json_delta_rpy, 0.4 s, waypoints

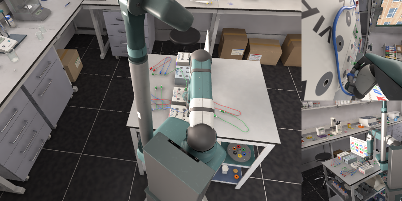R 517 296 57, 74 -13 -66, 17 99 0, 2, tips 18 34 106, 18 57 108, 7 45 63. Base. Camera -366 -159 1173, 47 45 -76, 66 -75 -5

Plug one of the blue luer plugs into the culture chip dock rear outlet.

{"arm": {"position": {"x": 0.3, "y": -1.6, "z": -5.9}, "rotation": {"roll": -0.4, "pitch": 0.1, "yaw": -0.1}, "grip": 0.00, "thumb": {"thumb_x": 2.1, "thumb_y": 16.2, "thumb_z": -9.1}, "index": {"index_x": 3.1, "index_y": -16.2, "index_z": -10.4}, "middle": {"middle_x": 0.0, "middle_y": 0.1, "middle_z": 0.0}}}
